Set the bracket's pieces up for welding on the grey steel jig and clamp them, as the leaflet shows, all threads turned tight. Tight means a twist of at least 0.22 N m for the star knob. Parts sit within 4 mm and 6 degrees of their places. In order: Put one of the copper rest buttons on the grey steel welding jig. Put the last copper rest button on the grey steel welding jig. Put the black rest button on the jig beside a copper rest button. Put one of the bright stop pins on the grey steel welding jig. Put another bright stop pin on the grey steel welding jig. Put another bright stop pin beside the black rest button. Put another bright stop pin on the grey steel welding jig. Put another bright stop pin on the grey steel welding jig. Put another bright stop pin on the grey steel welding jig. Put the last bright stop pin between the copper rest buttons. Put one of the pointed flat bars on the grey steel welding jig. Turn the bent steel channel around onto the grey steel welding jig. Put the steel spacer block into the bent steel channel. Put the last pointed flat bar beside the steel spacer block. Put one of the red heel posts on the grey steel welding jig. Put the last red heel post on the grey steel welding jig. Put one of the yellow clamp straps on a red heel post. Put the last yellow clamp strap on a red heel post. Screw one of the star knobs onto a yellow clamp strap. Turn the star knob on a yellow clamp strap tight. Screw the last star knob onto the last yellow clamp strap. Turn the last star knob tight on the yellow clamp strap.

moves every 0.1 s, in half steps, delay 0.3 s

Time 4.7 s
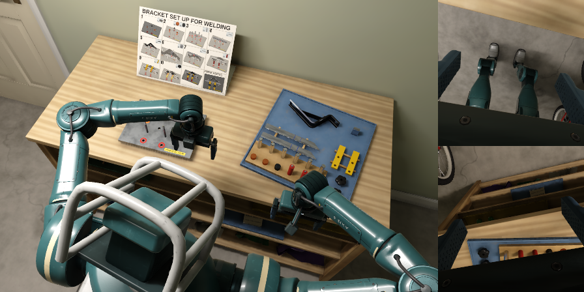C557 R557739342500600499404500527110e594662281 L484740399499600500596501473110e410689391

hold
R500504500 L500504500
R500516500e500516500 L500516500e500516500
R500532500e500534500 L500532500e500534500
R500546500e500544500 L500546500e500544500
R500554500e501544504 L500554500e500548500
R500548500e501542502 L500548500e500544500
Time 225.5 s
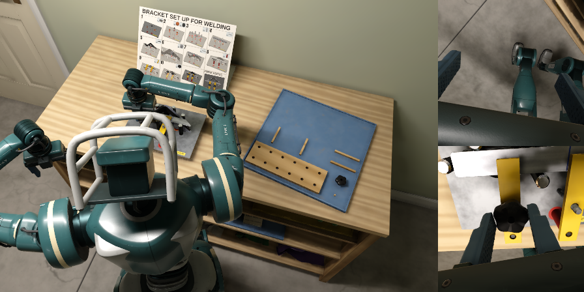C557 R433774456500600499599500487038e505728439 L368764395500600499595501530110e323718336

R500500500500536500500
R500500500500536500500
R500500500500534500500
R500500500500536500500
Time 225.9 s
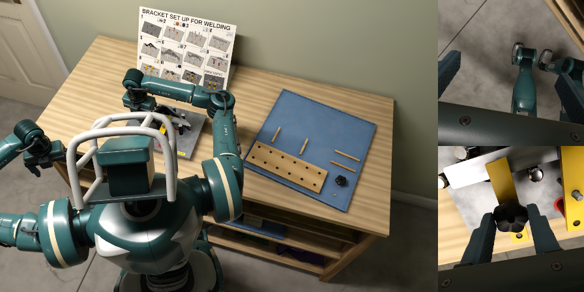C557 R433774456500600500594500466037e505729439 L368764395500600499595501530110e323718336

R500500500500536500500
R500500500500536500500
R500500500500538500500
R500500500500538500500
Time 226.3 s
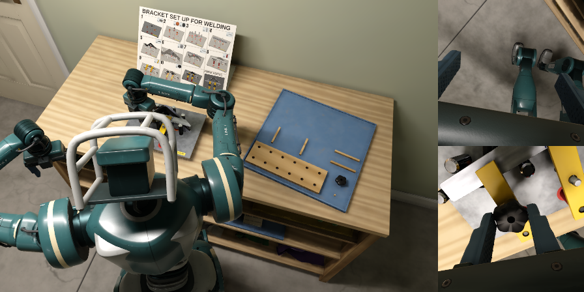C557 R433774456500600500584500445037e505729439 L368764395500600499595501530110e323718336

R500500500500536500500
R500500500500524500500
hold
hold
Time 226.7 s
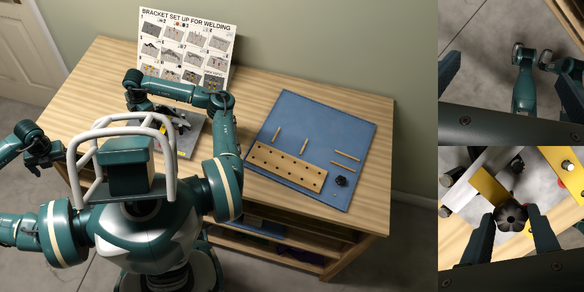C557 R433774456500600500569500427038e505729439 L368764395500600499595501530110e323718336

R501500502500504500510
R501500502500504500508
R500500500
hold
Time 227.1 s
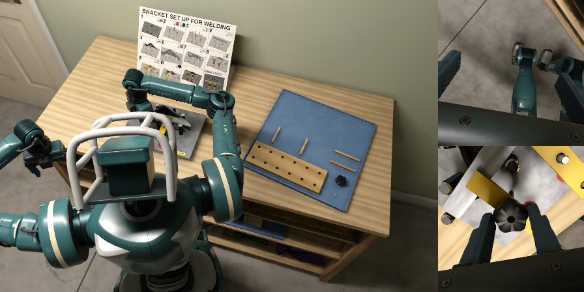C557 R433774456500600500562500422039e505729439 L368764395500600499595501530110e323718336

hold
hold
R510484497500498500500
R524470495500494500506
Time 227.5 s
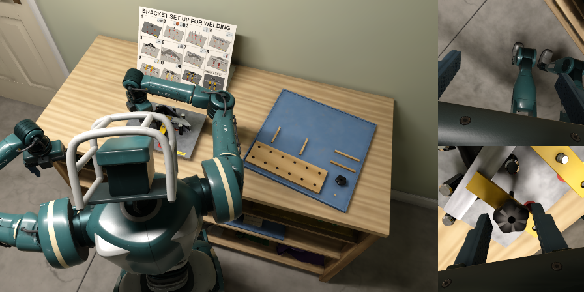C557 R433774456500600500561500420047e505729439 L368764395500600499595501530110e323718336

R551472488500486500500
R579484479500480500500
R605494474500474500500
R618502468498468501500
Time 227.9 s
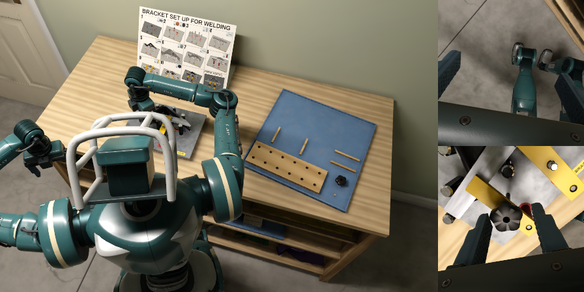C557 R436770455500600500563500423052e507728439 L368764395500600499595501530110e323718336

R626506466498466501500
R627506466500466500500
R626506466499466498500
R626506466499466498500
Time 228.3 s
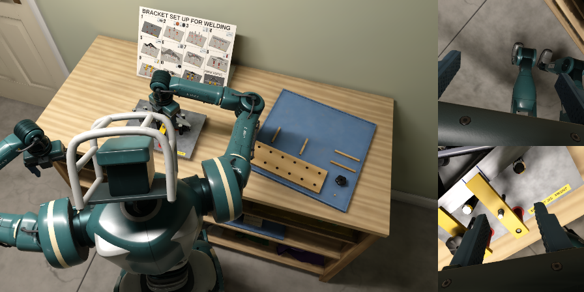C557 R459769448499600500578500438053e529728437 L368764395500600499595500530110e323718336

R627506466499466498500
R627506464498466499500
R627506466498466499500
R627506466500468500500
